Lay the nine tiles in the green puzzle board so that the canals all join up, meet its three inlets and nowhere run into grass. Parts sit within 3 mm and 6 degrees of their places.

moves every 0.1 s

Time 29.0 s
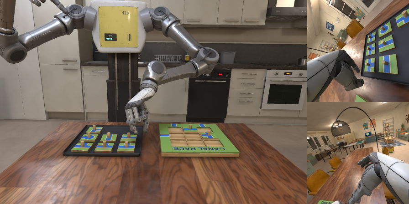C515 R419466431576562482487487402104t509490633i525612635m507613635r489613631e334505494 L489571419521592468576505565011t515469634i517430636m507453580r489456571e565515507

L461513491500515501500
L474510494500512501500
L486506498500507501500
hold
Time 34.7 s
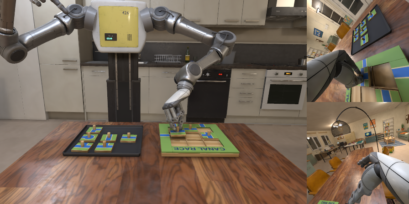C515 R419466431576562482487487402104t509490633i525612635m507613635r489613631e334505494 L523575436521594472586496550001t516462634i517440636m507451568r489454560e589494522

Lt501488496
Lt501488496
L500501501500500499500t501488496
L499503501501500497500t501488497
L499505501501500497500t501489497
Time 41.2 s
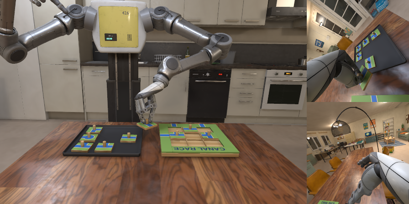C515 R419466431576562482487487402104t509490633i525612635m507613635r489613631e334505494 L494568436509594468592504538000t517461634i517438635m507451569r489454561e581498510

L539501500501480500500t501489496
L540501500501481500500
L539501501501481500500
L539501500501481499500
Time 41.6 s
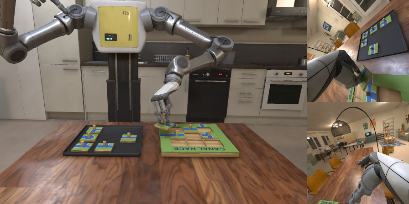C515 R419466431576562482487487402104t509490633i525612635m507613635r489613631e334505494 L513568436518595475576503565000t517461634i517438635m507451568r489454561e586500521

L539501500501481500500
L540501500501481500500
L540504500501481500500
L537508500501481500500t501490497i501509497e503503511
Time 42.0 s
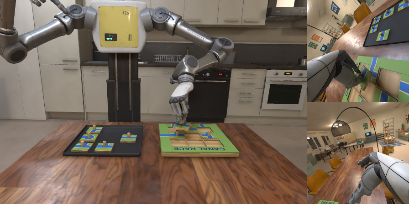C515 R419466431576562482487487402104t509490633i525612635m507613635r489613631e334505494 L530569436523596483555502584000t517461634i517438635m507451568r489454561e589502529

L531514500501481500500t501489497i501511497e499508508
L524517500501481500500t501489497e495513505
L513515500500485500500t501489497i502511496
L504509501500490499500t501489497
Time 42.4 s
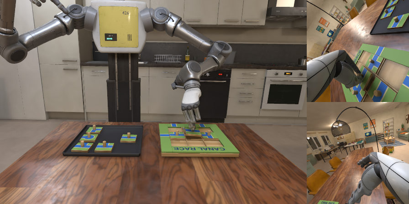C515 R419466431576562482487487402104t509490633i525612635m507613635r489613631e334505494 L539574436525596490535501594000t517461634i517438636m507452568r489454561e588506533

L500504501500494499500t501491497i501509496
Lt501494498i501505498
Lt501495499i501504499m500500502r500500501
L499501501m500501503r500501502
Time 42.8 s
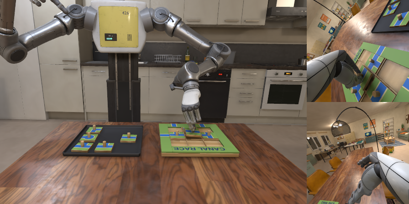C515 R419466431576562482487487402104t509490633i525612635m507613635r489613631e334505494 L539575436527596491530501595001t517462634i517437636m507452569r489454561e587508532

Lr500501503
hold
hold
L500501501
L500503501
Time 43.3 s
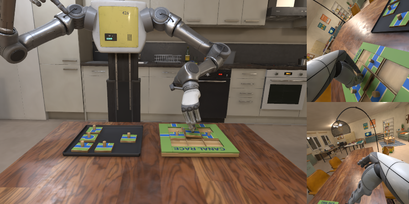C515 R419466431576562482487487402104t509490633i525612635m507613635r489613631e334505494 L539575436527596491530501595000t517461634i518437636m507453571r489455564e587509532

L500504501
L500504501
L502503499
L503503498499500500500
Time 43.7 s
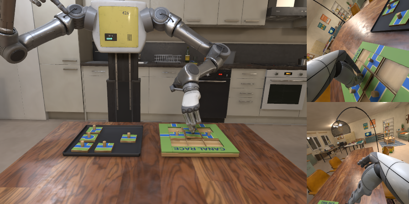C515 R419466431576562482487487402104t509490633i525612635m507613635r489613631e334505494 L539577436527596491530501595000t517461634i518437636m507453571r489455564e586509533

L502503499498500499500
L500504501497500497500t501497499i500505499m500500501
L498505503495500495500t500499500i500501500
L496506504494500494500t500501500i500499500m500500499
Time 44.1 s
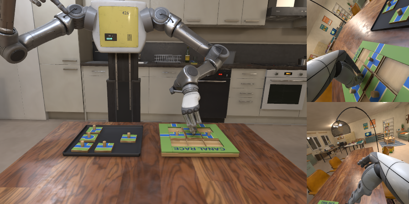C515 R419466431576562482487487402104t509490633i525612635m507613635r489613631e334505494 L540578435530594487530503595001t516462634i517437636m507453572r489455564e585512534

L497504503495500496500m500500499
Li500499500
Lt500501500i500498500
Lt500503500i500496500
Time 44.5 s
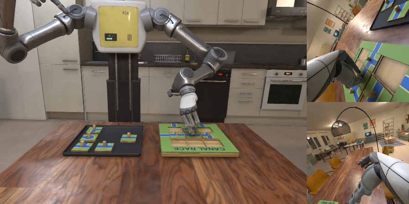C515 R419466431576562482487487402104t509490633i525612635m507613635r489613631e334505494 L539579436533593483530506595003t516463634i517436636m507452571r489455564e584514535

Lt499505500
hold
L500499501
L499492501500502499500t499505500i499497500m500500502r500501502
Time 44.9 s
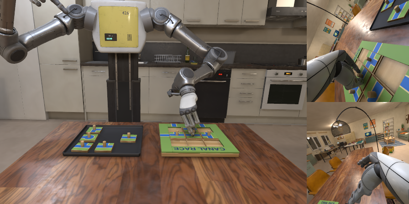C515 R419466431576562482487487402104t509490633i525612635m507613635r489613631e334505494 L539579436533593483530506595009t516467634i518432636m507453571r489455564e584514535

L496484500500505499500t500503500r500501505
L484480498500510500500t500501500i499498500m500502505r500501506
L470480496500515501500t500499500m500502505
L458487494500517500500r500500503e496490476
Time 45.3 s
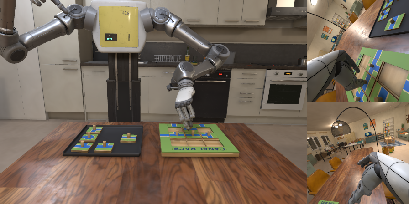C515 R419466431576562482487487402104t509490633i525612635m507613635r489613631e334505494 L533571434531593478543506590011t515469634i517430636m507454575r489456569e586510532

L450495492500518500500m500500502
L445499491500518500500m500499502
L445501491500518501500
L446500491500518501500m500499502
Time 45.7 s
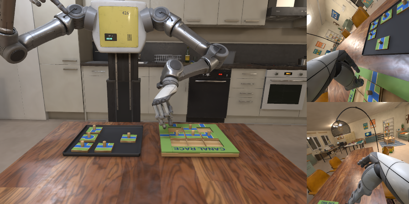C515 R419466431576562482487487402104t509490633i525612635m507613635r489613631e334505494 L511570430525592471565506576011t515469634i517430636m507454578r489456571e580511521

L447500491500517500500m500499502
L446500491500517500500
L446501491500518501500e475492464
L446500491500518501500
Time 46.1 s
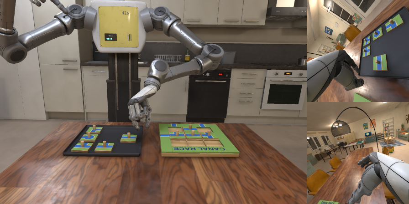C515 R419466431576562482487487402104t509490633i525612635m507613635r489613631e334505494 L487570425517592466582506557011t515469634i517430636m507453580r489456571e570510507

L447500491500518501500
L447500491500518500500
L447500490500517500500
L447501490501517501500
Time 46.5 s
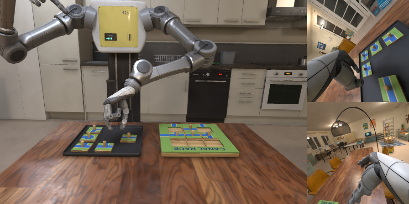C515 R419466431576562482487487402104t509490633i525612635m507613635r489613631e334505494 L464570421508592462594506534011t515469634i517430636m507453580r489456571e557506493

L447504491501518501500
L450509491500518501500
L455513492500517501500
L467511495500513500500
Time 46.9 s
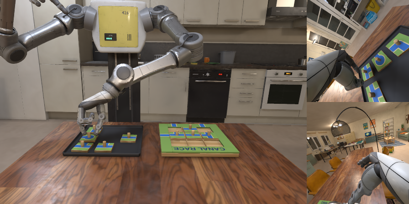C515 R419466431576562482487487402104t509490633i525612635m507613635r489613631e334505494 L443573417498593463599506509011t515469634i517430636m507453580r489456571e539499480

L481507497500509500500
L493504499
L499501501500502501500
hold
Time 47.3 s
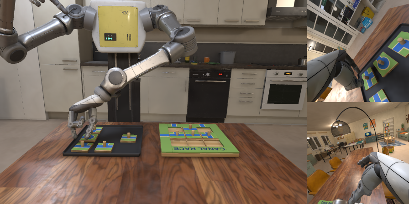C515 R419466431576562482487487402104t509490633i525612635m507613635r489613631e334505494 L437575415494593463600506500011t515469634i517430636m507453580r489456571e532494475

hold
hold
hold
hold
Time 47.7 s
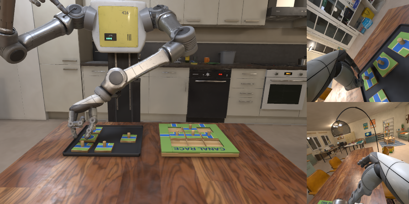C515 R419466431576562482487487402104t509490633i525612635m507613635r489613631e334505494 L437575415494593463600506500011t515469634i517430636m507453580r489456571e532494475

hold
L502501502
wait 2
L501500501
hold
L501503501
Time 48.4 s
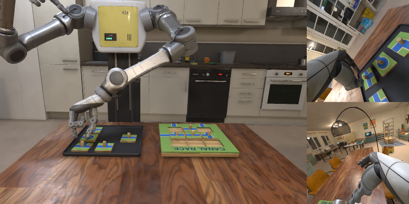C515 R419466431576562482487487402104t509490633i525612635m507613635r489613631e334505494 L437575415494593463600506500011t515469634i517430636m507453580r489456571e533494475

L501509501
L501513502t500496500i500505500
L501514502t501495500i501507500
L501510501499500500500t501495500i501507500
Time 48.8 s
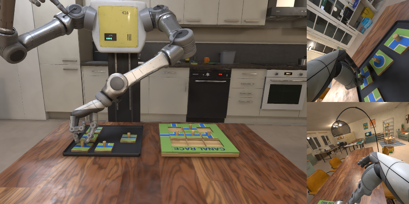C515 R419466431576562482487487402104t509490633i525612635m507613635r489613631e334505494 L438581416494593463600506500005t516465634i517435636m507453580r489456571e531496476

L500506501t501495500i501507499
L501503501t501496500i501507500
Lt500499500i500503500
Lt500495498i500506498m500500499
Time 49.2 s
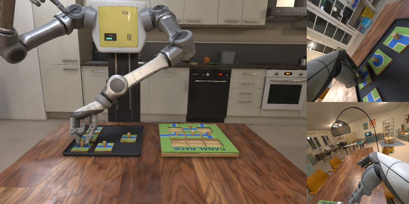C515 R419466431576562482487487402104t509490633i525612635m507613635r489613631e334505494 L438581415494592462600506500002t516464635i517439637m507453580r489456571e531498477

Lt501491497i501510496m500500497r500500497
Lt501488496i502511495m500500496
L501495502500499500500t501489496r500500497
L503485503500496500500t501487497i502512496m500500497r500500497
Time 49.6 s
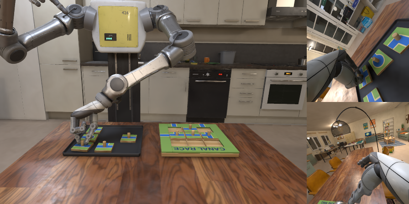C515 R419466431576562482487487402104t509490633i525612635m507613635r489613631e334505494 L438580415495593462600506501000t516462634i517439635m507453576r489456568e531498477

L513476506501491501500t501488497m500500497r500500497
L529470510501486501500t501488497m500500497r500500497
L543473514500482501500t501488496m500500497r500499497
L551483516500481501500t501488496m500500497r500499497e547514530
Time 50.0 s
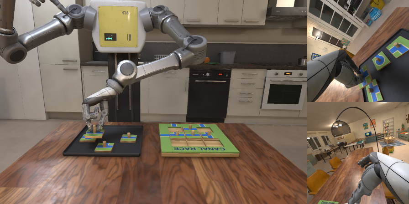C515 R419466431576562482487487402104t509490633i525612635m507613635r489613631e334505494 L451569420502593463597507523000t516462634i517439636m507453572r489455564e546502484

L554493517500481501500t501488496m500500497r500499497e543514532
L554498517501481501500t501489496m500500497r500499497
L554501517501480501500t501489496m500499497
L554501517500480501500t501488496r500499499
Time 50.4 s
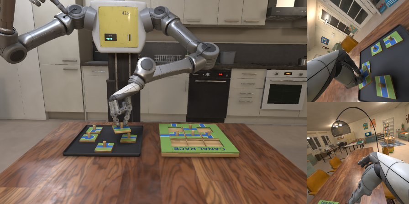C515 R419466431576562482487487402104t509490633i525612635m507613635r489613631e334505494 L471567426509593465589508545000t516462634i517440636m507452569r489454561e563509499

L555501517500480501500t501488497
L555502517500481501500t501488497
L555502517500481501500t501488497
L555502517500480501500t501488496e525500536
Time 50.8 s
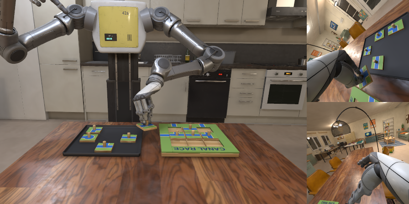C515 R419466431576562482487487402104t509490633i525612635m507613635r489613631e334505494 L497567433517594470570510571001t516462634i517440636m507452568r489454560e575513517

L554502517500480500500t501488496
L554501517500480500500t501488496
L554501517500481501500t500488496
L555501517500481501500t500488496
